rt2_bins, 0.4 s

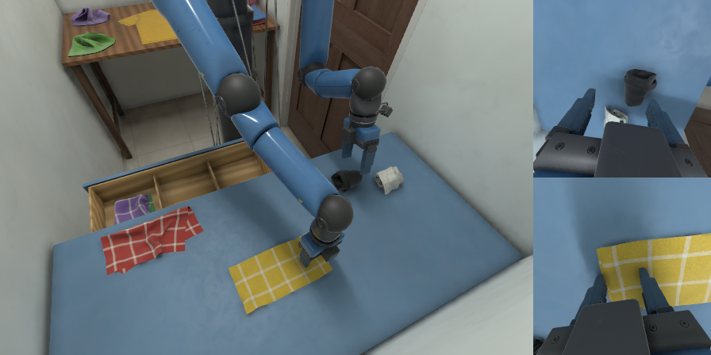R 653 -49 769, 0 -1 -100, 10 -99 1, 52. L 488 164 879, 27 -2 -96, -96 8 -27, 80. Base. Camera 829 -284 1444, -55 26 -79, 41 91 2

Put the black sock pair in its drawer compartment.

0 128 128 124 128 128 128 115 128 128 128 128 128 128 37 128 128 128
